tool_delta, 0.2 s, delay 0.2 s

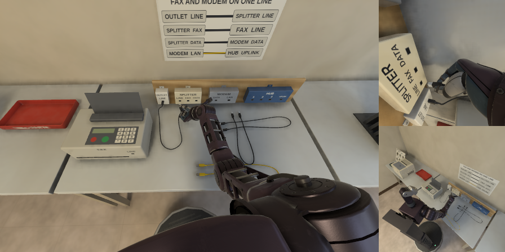R -44 596 526, -71 8 70, 4 100 -8, 1, tips 13 29 104, 15 47 106, 5 38 54, -8 36 47, -18 35 43. Base. Head -19 55. Camera 655, 0 82 57, 100 0 0

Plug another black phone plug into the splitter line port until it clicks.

R501501502502500501499t502509497i500491497m500500500r500500500l500500500 B500500500
